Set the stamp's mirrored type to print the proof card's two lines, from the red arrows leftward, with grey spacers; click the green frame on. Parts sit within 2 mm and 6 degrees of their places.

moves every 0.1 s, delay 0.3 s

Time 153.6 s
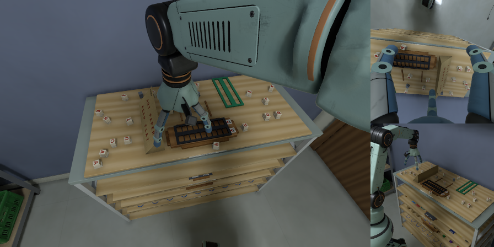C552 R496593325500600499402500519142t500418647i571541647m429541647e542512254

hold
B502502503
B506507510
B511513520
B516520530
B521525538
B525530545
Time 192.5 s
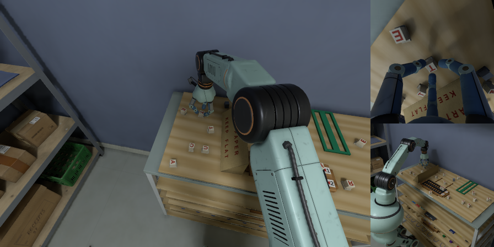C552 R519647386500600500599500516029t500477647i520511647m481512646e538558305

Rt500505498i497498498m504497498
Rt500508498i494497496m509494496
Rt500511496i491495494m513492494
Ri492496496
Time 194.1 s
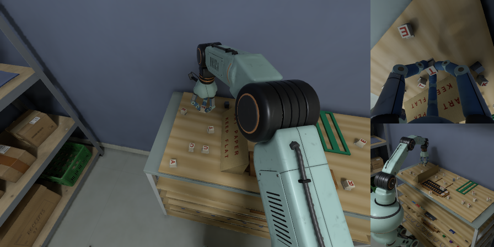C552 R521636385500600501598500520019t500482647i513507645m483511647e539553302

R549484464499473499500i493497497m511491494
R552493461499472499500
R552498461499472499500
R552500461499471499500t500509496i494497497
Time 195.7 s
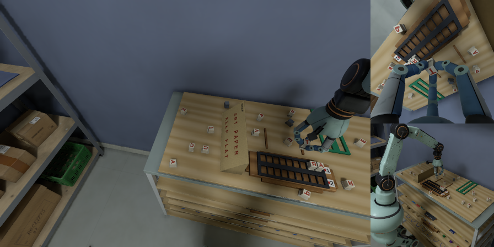C552 R601621325501600500483500598018t500482646i512507645m484511646e566514258

R502525499i494498497m510490494
R500513500t500508496i496499498m508491495
Rt500507497i498500499m506492496
hold
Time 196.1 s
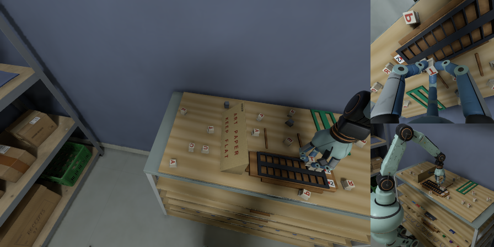C552 R609637320502600500471500596018t500482646i512507645m484511646e572518263

Rm507492496
hold
R500501501
R501503501500499500500
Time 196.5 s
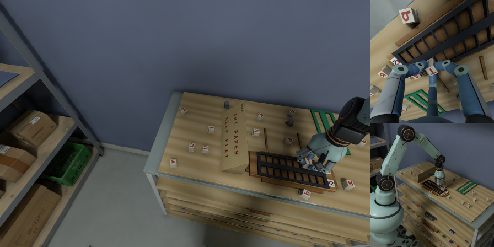C552 R609640320502600500471501596019t500482646i513508645m483511647e573519265

R501504501
R500505500
R500506500
R500506500
R500504500
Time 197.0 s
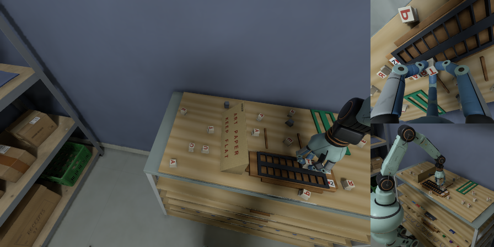C552 R609641320502600500470501595019t500482646i513508645m483511647e573519266

hold
hold
Rt500505498i498499499m506494497
Rt500502499i499500500m502498499
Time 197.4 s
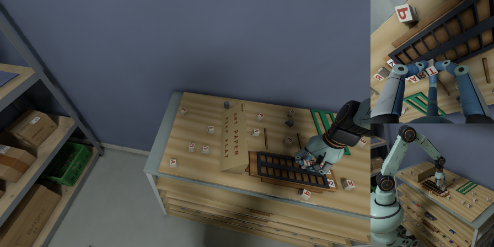C552 R609644320502600500470501595019t500482646i513508645m483511647e574520267

Rt500499500i501501500m499501500
Rt500497500i503502500m497501500
Rt500496500i504502500m496502500
Rm497501500
Ri503502500m499500500
Rt500498500i503501501m500499500
R500498500i503501501
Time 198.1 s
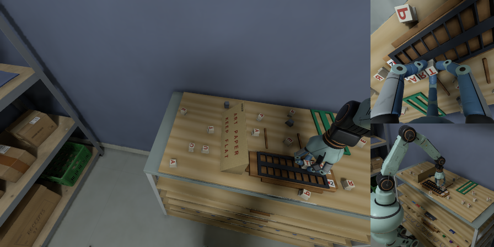C552 R609644320502600500470501595025t500480646i515509645m481513647e574520267

R500485500
R498469502500499500500m500499500
R491456512500495500500i501501500
R483452523500490500500
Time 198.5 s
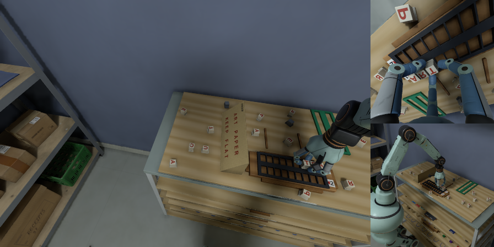C552 R609643320502600500470501595030t500477647i519511646m480513647e573520267

R474461537500484499500
R467474547500479499500
R464487553500476500500
R462495555501475500500
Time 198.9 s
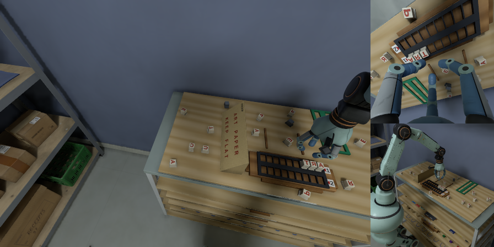C552 R604624327503600501460501591031t500476647i520512646m479512647e568516261

R462499555502475500500
R462500554502474500500
R462501555502474500500
R462501555502474499500
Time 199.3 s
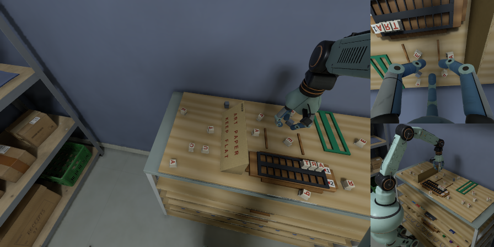C552 R588619350504600502430501571031t500476647i520512646m479512647e565520270

R462502555502474500500
R462504554502475500500
R464511552502476500500
R467518550502478500500
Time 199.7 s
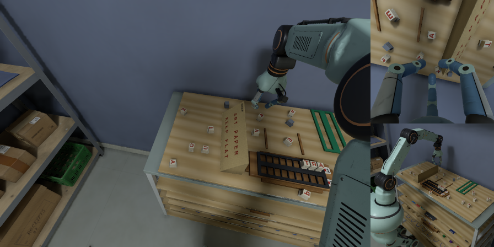C552 R571619374503600505408501539031t500476647i520512646m479512647e561531285

R474527539501484500500
R482533527501490501500
R490531515501495501500
R497523507
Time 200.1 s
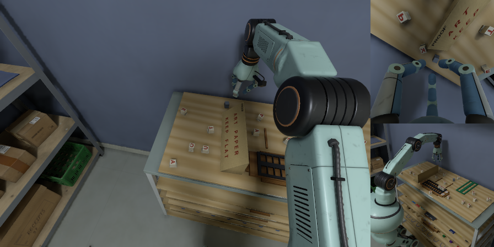C552 R556624395501600507400501506031t500476647i520512646m479512647e555552302

R499513502501500500500
hold
hold
R501500500
